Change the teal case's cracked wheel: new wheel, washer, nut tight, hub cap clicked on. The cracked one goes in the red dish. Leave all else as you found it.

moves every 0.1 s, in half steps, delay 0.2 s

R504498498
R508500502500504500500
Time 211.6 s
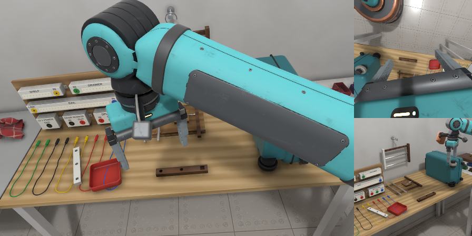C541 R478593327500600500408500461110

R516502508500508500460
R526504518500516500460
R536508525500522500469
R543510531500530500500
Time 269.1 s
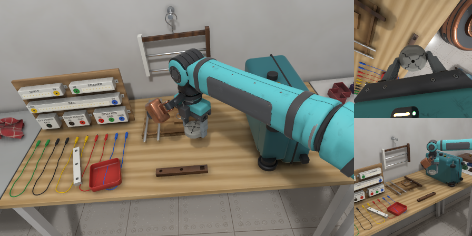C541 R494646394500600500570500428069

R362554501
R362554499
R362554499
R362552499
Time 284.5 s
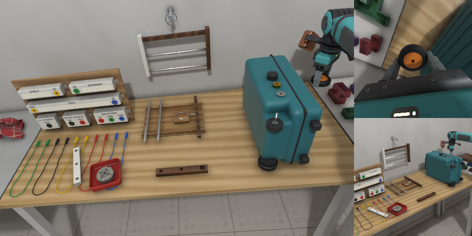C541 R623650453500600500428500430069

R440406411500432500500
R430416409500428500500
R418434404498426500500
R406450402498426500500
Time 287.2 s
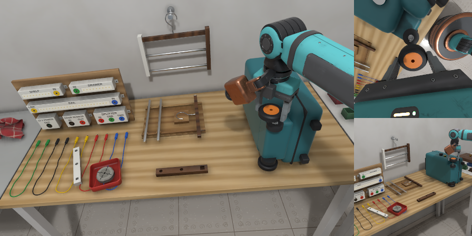C541 R554629387500600500570500429069

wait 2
R510498504
R520498512
R532502525
R537504531
R532508527
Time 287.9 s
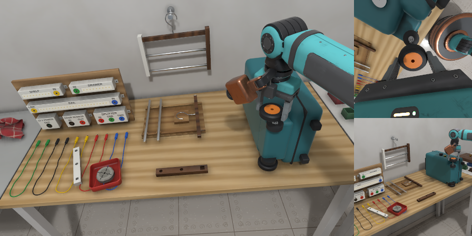C541 R554629388500600500570500429069

R522508516
R510510506
R504512500
R502518498
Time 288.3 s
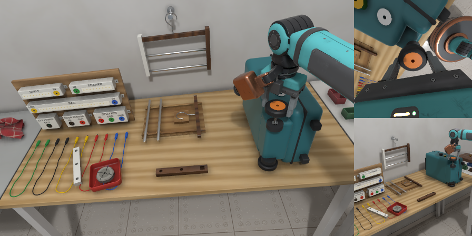C541 R560630393500600500570500429069

R500522498
R500520498
R500518498
R500512498
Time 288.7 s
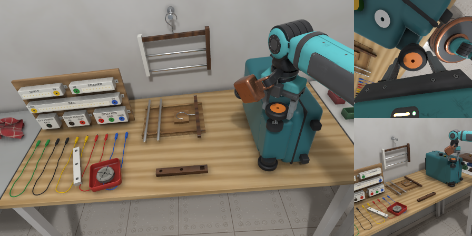C541 R561634393500600500570500429069

R500510498
hold
hold
R500498498
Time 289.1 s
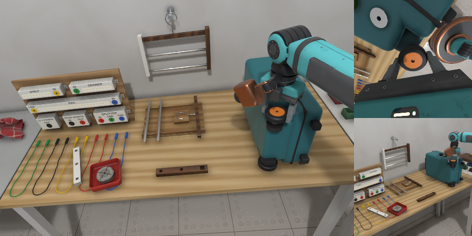C541 R561637393500600500570500429069

R500494498
R500492496
R502490496
hold
R500498498
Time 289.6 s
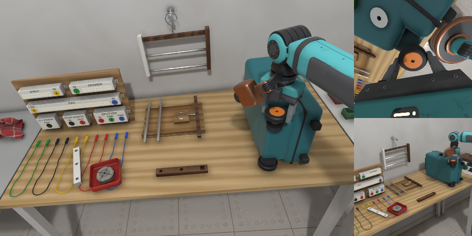C541 R561636393500600500570500429069

R500502498
R500504498
R500504498
hold
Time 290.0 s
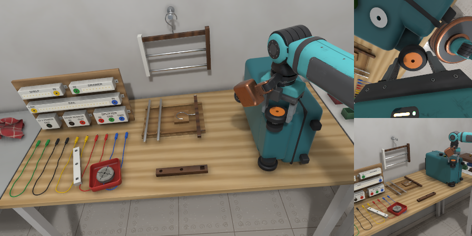C541 R561636393500600500570500429069

hold
R500498498
R500494498
R500492498
R500490498
R500494498
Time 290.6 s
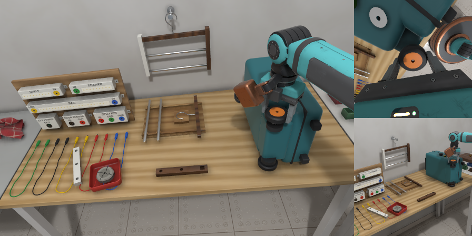C541 R561637393500600500570500429069

R500498498
R500502498
R500504498
hold
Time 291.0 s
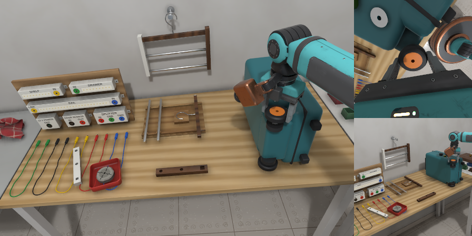C541 R561636393500600500570500429069

R502502498
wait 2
R502498498
R502494498
R502492498
R502490498
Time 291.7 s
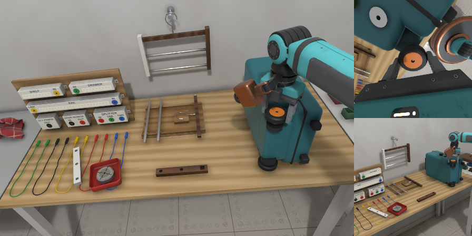C541 R561637393500600500570500429069

hold
R500498498
R500502498
R500504498
